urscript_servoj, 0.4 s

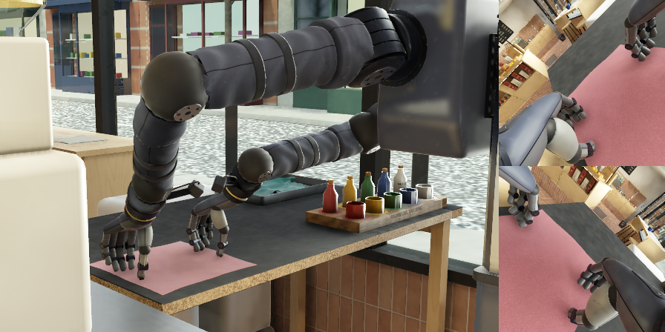R joints 54 -11 -92 70 16 -73 79, 488 196 16, 5 0 -100, 98 21 5, 42, tips 15 15 125, 21 72 125, 4 72 125, -13 71 122, -28 73 109. L joints 58 76 -97 102 31 -23 56, 484 389 16, 5 0 -100, -98 17 -5, 42, tips 15 -17 124, 21 -72 125, 4 -75 125, -13 -70 122, -28 -73 109. Torso joints 790. Base. Camera -577 1109 430, 71 -69 -17, -70 -72 0
servoj([0.9464, -0.1872, -1.5972, 1.2228, 0.2779, -1.2768, 1.3806]) # right
rq_move(144) # right
set_thumb([0.015, 0.015, 0.125]) # right
set_index([0.021, 0.072, 0.125]) # right
set_middle([0.004, 0.072, 0.125]) # right
set_ring([-0.013, 0.071, 0.122]) # right
set_little([-0.028, 0.073, 0.109]) # right
servoj([1.0164, 1.3278, -1.6915, 1.7883, 0.5463, -0.4070, 0.9763]) # left
rq_move(145) # left
set_thumb([0.015, -0.017, 0.124]) # left
set_index([0.021, -0.072, 0.125]) # left
set_middle([0.004, -0.075, 0.125]) # left
set_ring([-0.013, -0.070, 0.122]) # left
set_little([-0.028, -0.073, 0.109]) # left
set_torso([0.790])
set_base([0.000, 0.000, 0.0000])

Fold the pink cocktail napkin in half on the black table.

servoj([0.9477, -0.1915, -1.5950, 1.1990, 0.2770, -1.2599, 1.3737]) # right
rq_move(172) # right
set_thumb([0.015, 0.021, 0.124]) # right
set_index([0.021, 0.068, 0.125]) # right
set_middle([0.004, 0.067, 0.125]) # right
set_ring([-0.013, 0.067, 0.122]) # right
set_little([-0.027, 0.068, 0.109]) # right
servoj([1.0168, 1.3128, -1.6907, 1.7657, 0.5521, -0.3975, 0.9711]) # left
rq_move(204) # left
set_thumb([0.015, -0.026, 0.123]) # left
set_index([0.021, -0.070, 0.125]) # left
set_middle([0.004, -0.072, 0.125]) # left
set_ring([-0.013, -0.068, 0.122]) # left
set_little([-0.028, -0.070, 0.109]) # left
set_base([0.000, 0.000, 0.0001])
